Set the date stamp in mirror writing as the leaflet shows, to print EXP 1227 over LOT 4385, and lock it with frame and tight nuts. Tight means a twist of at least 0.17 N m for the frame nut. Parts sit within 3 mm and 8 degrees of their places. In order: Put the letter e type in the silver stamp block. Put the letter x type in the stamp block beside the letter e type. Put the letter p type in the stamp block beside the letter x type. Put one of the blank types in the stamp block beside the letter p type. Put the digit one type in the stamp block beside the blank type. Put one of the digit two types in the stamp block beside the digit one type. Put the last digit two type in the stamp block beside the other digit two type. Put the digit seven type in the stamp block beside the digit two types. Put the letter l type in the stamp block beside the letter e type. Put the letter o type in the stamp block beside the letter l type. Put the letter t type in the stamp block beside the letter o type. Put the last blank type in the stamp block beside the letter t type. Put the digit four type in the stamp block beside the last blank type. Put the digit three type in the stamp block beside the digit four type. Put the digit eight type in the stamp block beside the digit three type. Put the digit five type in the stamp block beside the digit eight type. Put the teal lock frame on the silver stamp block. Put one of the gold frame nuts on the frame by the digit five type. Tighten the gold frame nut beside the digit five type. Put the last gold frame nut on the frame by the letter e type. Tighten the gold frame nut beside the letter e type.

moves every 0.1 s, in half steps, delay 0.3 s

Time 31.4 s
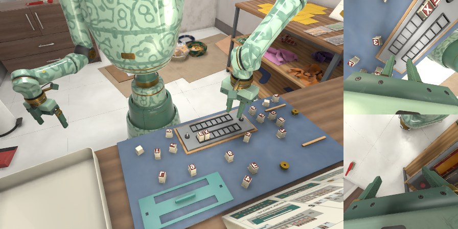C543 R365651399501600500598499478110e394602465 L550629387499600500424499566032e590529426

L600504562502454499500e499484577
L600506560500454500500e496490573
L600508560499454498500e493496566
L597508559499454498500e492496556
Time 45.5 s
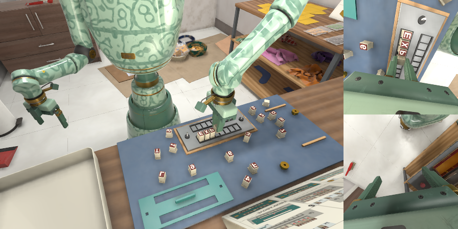C543 R365650399501600500598499478110e394602465 L531635372499600501464498593019e578534401

hold
hold
hold
L498500501498500501510
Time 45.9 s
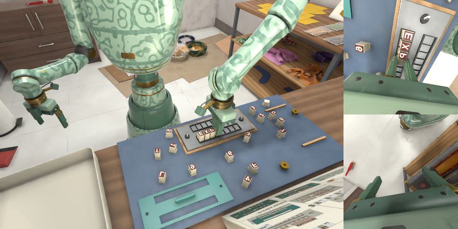C543 R365650399501600500598499478110e394602465 L531638372499600501464499593019e576535400

hold
hold
L500498500
L500496500
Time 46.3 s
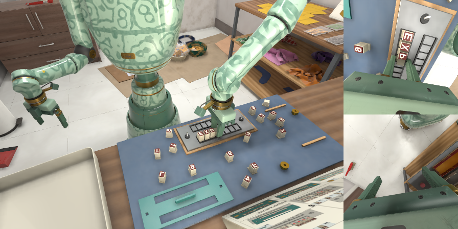C543 R365650399501600500598499478110e394602465 L531639372499600501464499593029e576535400

L500486500
L500476500
L501468502
L497462499500498500500
L486470496500490500500
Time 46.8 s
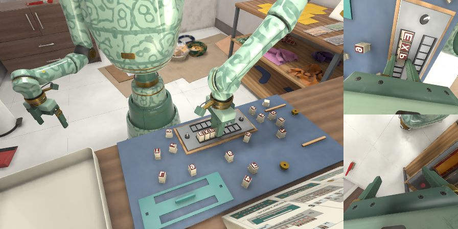C543 R365650399501600500598499478110e394602465 L531638372499600500464499593029e577535400

L469480490502480499503
L440488479502462499500
L412492467500444500503
L398498464500434500500e433518430
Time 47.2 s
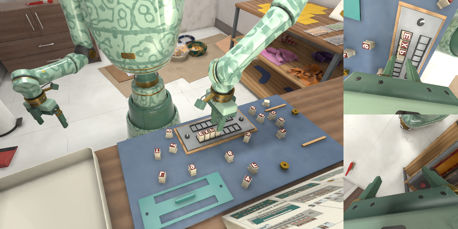C543 R365650399501600500598499478110e394602465 L530631372499600500461499592029e578533402

L396502462500432500500
L398508464500432500500
L404512468500436500500
L428514476498452501500
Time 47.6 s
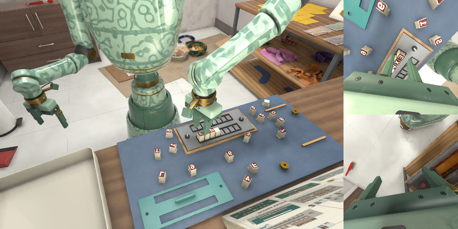C543 R365650399501600500598499478110e394602465 L513629366499600501431499572033e568536391

L455514486498470501500
L481510494498486501500
L495504498
hold
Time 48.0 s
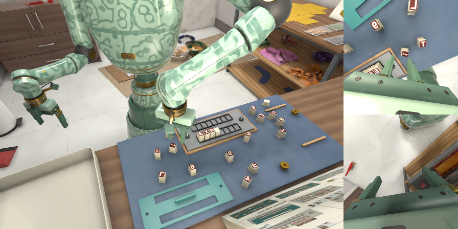C543 R365651399501600500598499478110e394602465 L494632358500600502406499535033e553542380

hold
L500514500
L500532500
L500538500
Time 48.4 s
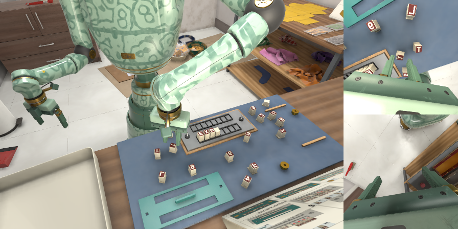C543 R365650399501600500598499478110e394602465 L492633357500600501404499529033e550544379

L503534501
L501522502
L501510502500500500479
hold
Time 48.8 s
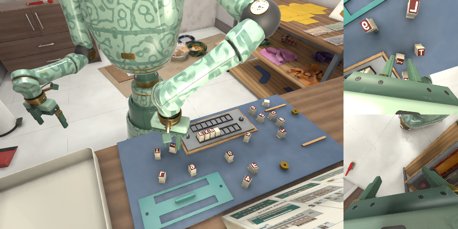C543 R365650399501600500598499478110e394602465 L492639357500600501404499529033e549547380

L500500500
hold
L500498500
L500486500500500500492
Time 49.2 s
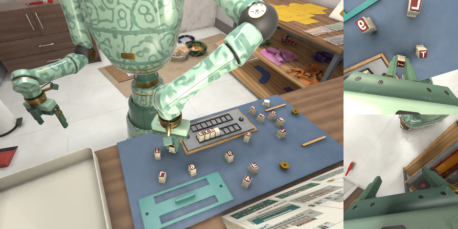C543 R365650399501600500598499478110e394602465 L492642357500600501404499529019e548549380

L500472500
L500458500
L503450501500498500500
L510458503500488500500
L518474509500474500500
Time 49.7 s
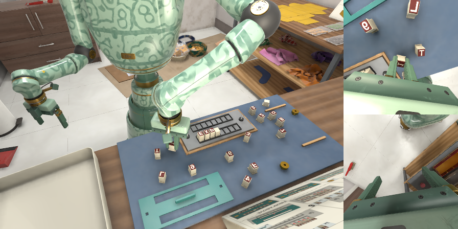C543 R365650399501600500598499478110e394602465 L492638357500600501404499529019e549547380

L537484515500448500500e536488519
L552486520500426500500
L560486521503414501500
L563490522503408501500
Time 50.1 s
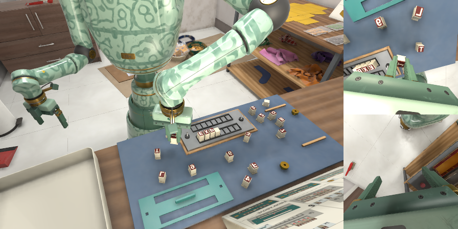C543 R365651399501600500598499478110e394602465 L495630358499600501401499515019e553543381

L564492524502406499500
L564494524500408500500
L564496524500408500500
L564496524502408499500
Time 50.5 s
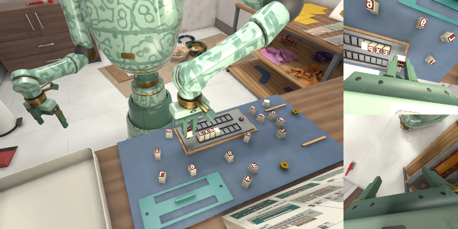C543 R365650399501600500598499478110e394602465 L507628363499600501412499452019e565542389

L564498524502408499500
L564500524502408499500e535482545
L563504522500408500500e532478544
L556506521500416500500
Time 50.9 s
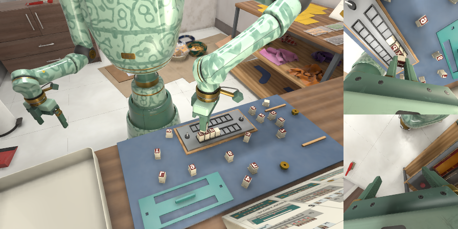C543 R365650399501600500598499478110e394602465 L521627368499600501461500408019e575541400

L543510519502436499500
L527510512501462497500
L512506504499482498500
L504502501500494500500
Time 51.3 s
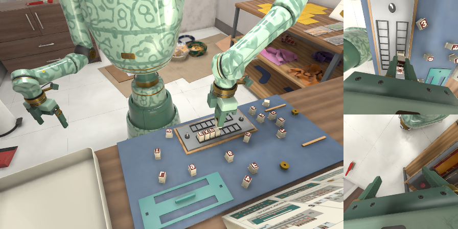C543 R365650399501600500598499478110e394602465 L533628373499600500524501403019e582537410

hold
hold
L500508500
L500518500
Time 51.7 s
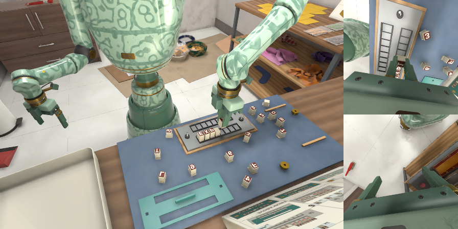C543 R365650399501600500598499478110e394602465 L536629374499600501536501407019e583537412

L500528500
L501532502
L501528502
L501522502
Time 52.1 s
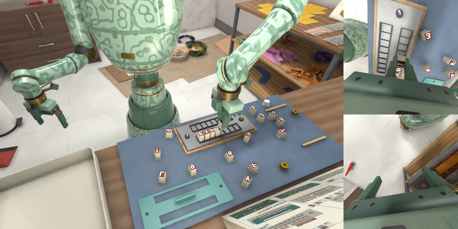C543 R365650399501600500598499478110e394602465 L536632374499600501536501407019e583537411

L500514500
L500510500
hold
hold
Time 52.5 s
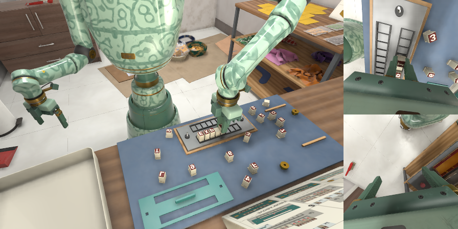C543 R365650399501600500598499478110e394602465 L536637374499600501536501407019e582540410

hold
L497498499500500500510
hold
hold
hold
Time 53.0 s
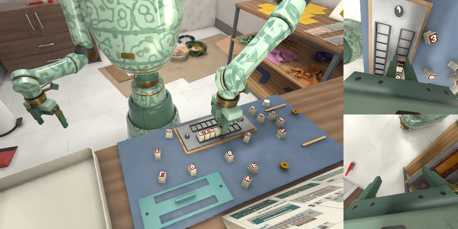C543 R365650399501600500598499478110e394602465 L536638374500600501536501407019e581541410

hold
hold
hold
L501488502
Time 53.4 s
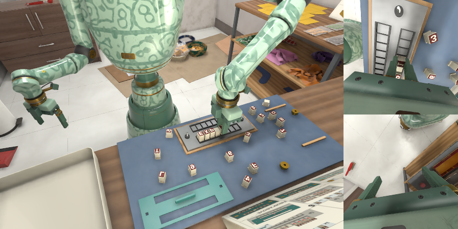C543 R365650399501600500598499478110e394602465 L536638374500600501536501407024e581541409

L501476502
L500466500
L503464501
L513470506500498500500
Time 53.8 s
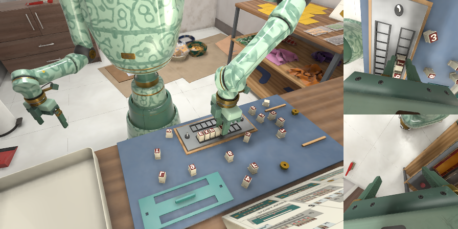C543 R365650399501600500598499478110e394602465 L536638374500600501536501407029e581541410

L532480512500494500503
L561488523500486500500
L588492535500482500500
L603498540500480500500
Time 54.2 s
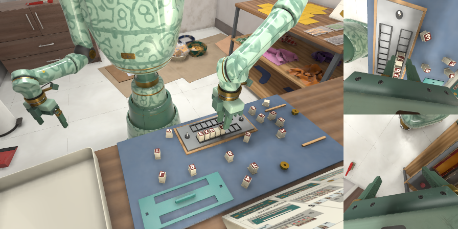C543 R365650399501600500598499478110e394602465 L537631374500600501536501407029e584537413

L606502541500478500500
L608508541500478500500
L598512538500480500500
L574514529500484500500
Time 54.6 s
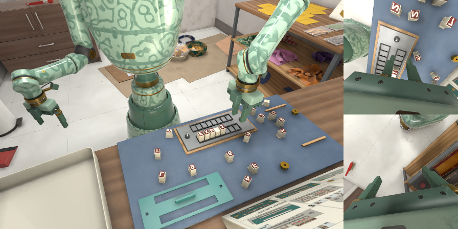C543 R365650399501600500598499478110e394602465 L553629381499600500547500412032e589529424

L546514518500490500500
L520508508
hold
L501500502
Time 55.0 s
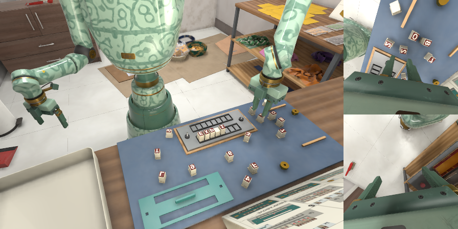C543 R365650399501600500598499478110e394602465 L573631388499600500560501420032e591523432

hold
L500502500
L500516500
L500532500
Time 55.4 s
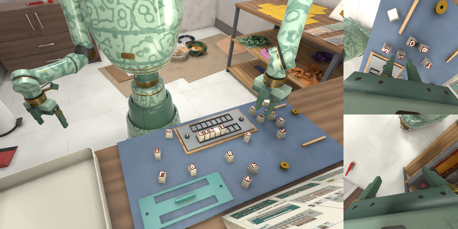C543 R365650399501600500598499478110e394602465 L576633389499600500561500421032e591522433

L500538500
L500534500
L498522501
hold
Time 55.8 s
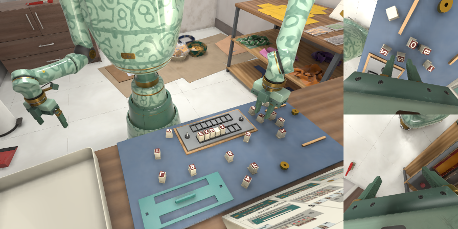C543 R365650399501600500598499478110e394602465 L576637389499600500561501421032e591524431

hold
L500500500
L500500500500500500480
hold
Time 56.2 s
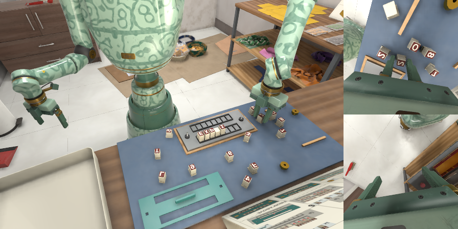C543 R365650399501600500598499478110e394602465 L576641389499600500561500421032e590527428

hold
hold
L500492500500500500492
L500480500
L500464500
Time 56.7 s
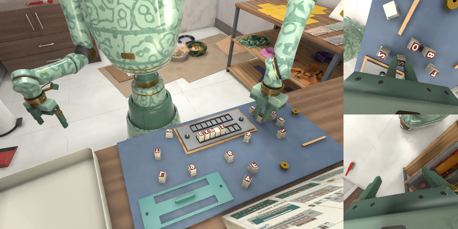C543 R365650399501600500598499478110e394602465 L576641389499600500561500421019e590527428

L500452500
L493452498500502500500e506480528
L481464494500504500500
L461476484500510500500
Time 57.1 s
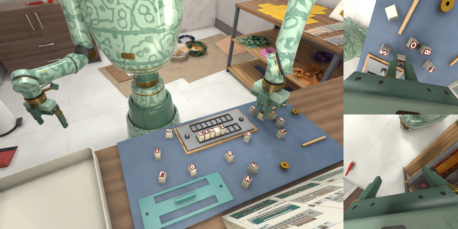C543 R365650399501600500598499478110e394602465 L576636389499600500561500421019e591525430

L434480474500516500500
L414482467500520500500
L405486464500522500500
L405494464500522500500
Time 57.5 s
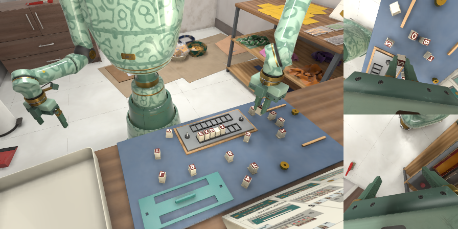C543 R365650399500600500598499478110e394603465 L570629387499600500556500417019e591522433

L409500464500520500500
L422506470500518500500
L447512481500512500500
L471512491500506500500
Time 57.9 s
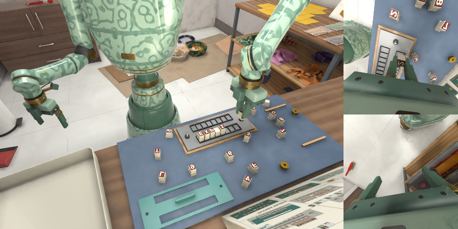C543 R365650399501600500598499478110e394603465 L551627379500600500543500410019e589528425

hold
L498500501
hold
hold
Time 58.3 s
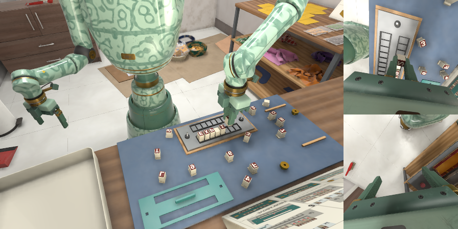C543 R365650399501600500598499478110e394603465 L541629375500600501536501407019e586535416

L498510501
L496520499e493504487
L497528499
L499530498
L501530502
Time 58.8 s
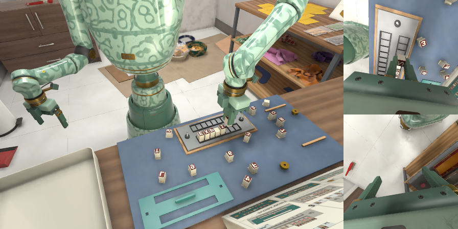C543 R365650399501600500598499478110e394603465 L541630375500600501536501407019e585536416

L501522502
R500500500 L501524502
L501526502
hold
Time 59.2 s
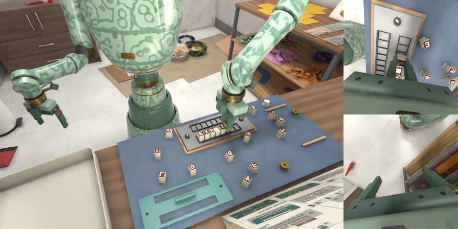C543 R365650399501600500598499478110e394602465 L540635375500600500536501407019e584538413

L501522502
hold
hold
hold
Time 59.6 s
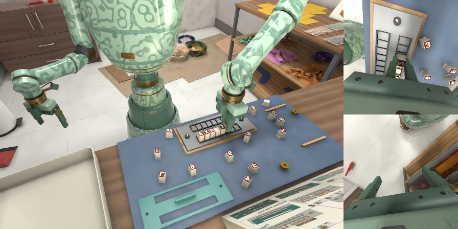C543 R364651400501600500598499478110e394602465 L540636375499600500536500407019e584538413

hold
hold
L503506503
L503500503
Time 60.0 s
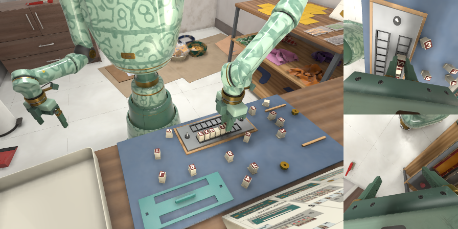C543 R364651400501600500598499478110e394602465 L540637375499600500536500407019e583538413

L504502505
L503506503500500500500
L503510503
L503512503
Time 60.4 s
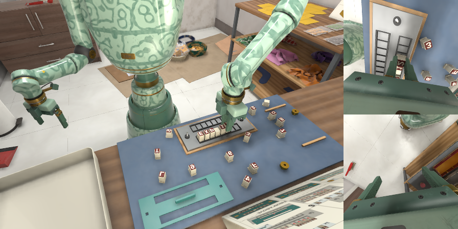C543 R365651399501600500598499478110e394602465 L540637375499600500536500407019e583538413

hold
hold
L501504502
L501498502
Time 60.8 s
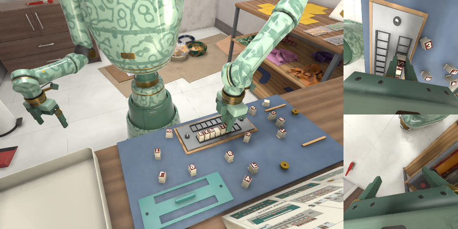C543 R364651400501600500598499478110e394602465 L540637375499600499536500407019e584538413

L501500502
L501504502
L501508502
L501512502
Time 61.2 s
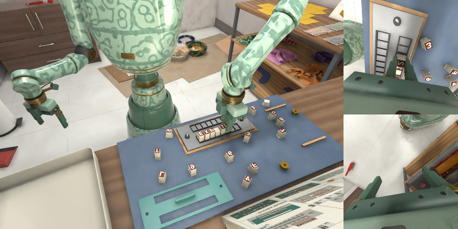C543 R365651399501600500598499478110e394602465 L540637375499600500536500407019e584538413

hold
L501512502
hold
hold
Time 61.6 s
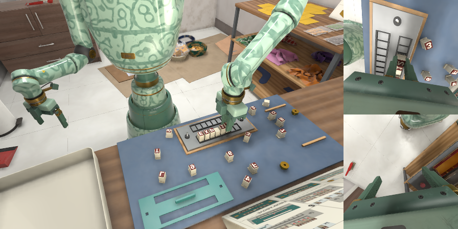C543 R364650400501600500598499478110e394602465 L540637375499600500536500407019e584538413

L503504503
L505498502
L505500502
L505504502
L503508503
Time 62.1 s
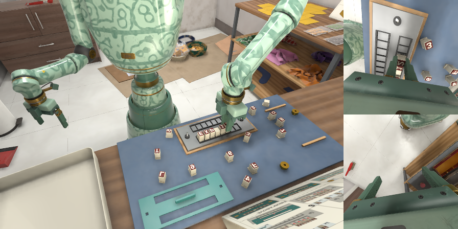C543 R365651400501600500598499478110e394602465 L540637375499600500536500407019e584538413

L503510503
hold
hold
L503504501
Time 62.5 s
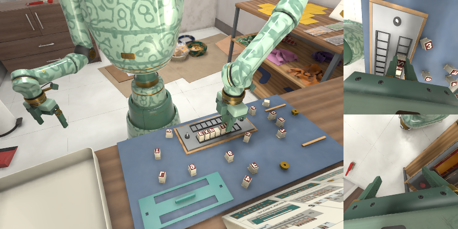C543 R364650400501600500598499478110e394602465 L540637375499600500536500407019e584538413

L502498499
hold
L502504499
L502508499
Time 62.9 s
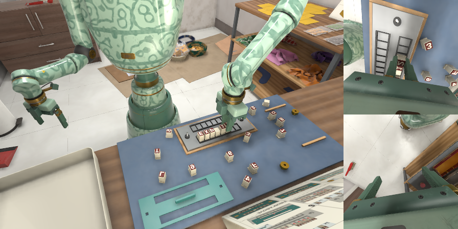C543 R364651399501600500598499478110e394602465 L541637375499600500536500407019e584538413

L503510501
hold
hold
L501502502
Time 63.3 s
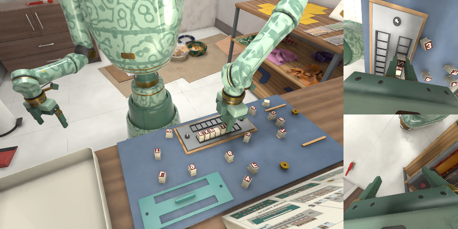C543 R364650400501600500598499478110e394602465 L541637375499600500536500407019e583539413

L501496504
L499500504
L501504504
L501508504
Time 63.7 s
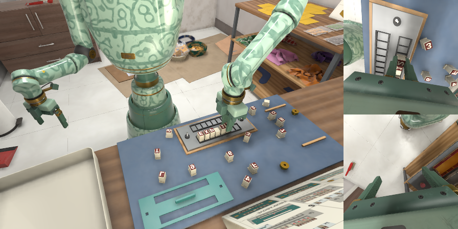C543 R365651399501600500598499478110e394602465 L541637375499600500536500407019e584539413

L501510504
hold
hold
L501502502
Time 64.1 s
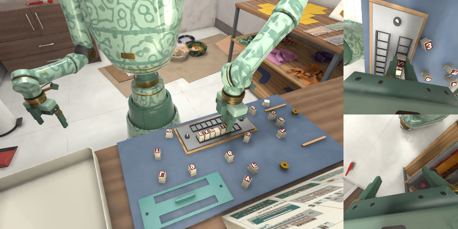C543 R364651400501600500598499478110e394602465 L541637375499600499536500407019e584539413

L499496498
L499500498
L500504500
L500506500
L500510500
hold
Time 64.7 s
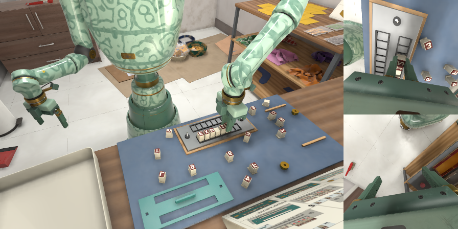C543 R365650399501600500598499478110e394602465 L540637375499600500536501407019e583539413

hold
L501502504
L502498506
L502500506
L502502506
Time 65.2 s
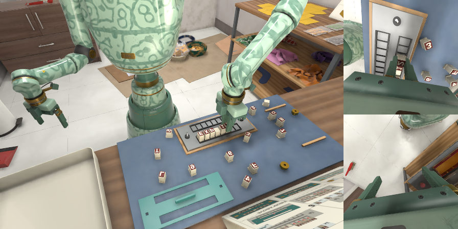C543 R365650400501600500598499478110e394602465 L540637375499600500536500407019e583539413

L501506504
L501510504
hold
hold
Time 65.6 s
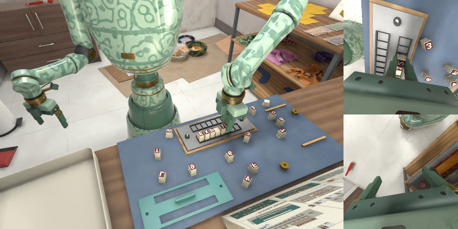C543 R364650399501600500598499478110e394602465 L541637375499600500536500407019e584539413

L501502504
L499496503
L499498503
L499504503
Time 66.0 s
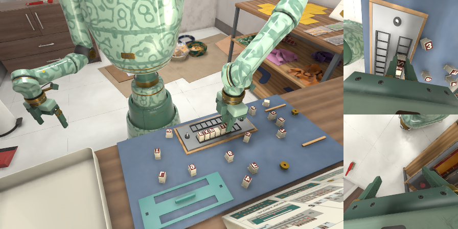C543 R364651399501600500598499478110e394602465 L541637375499600499536500407019e584539413

L499508503
L499510503
hold
hold
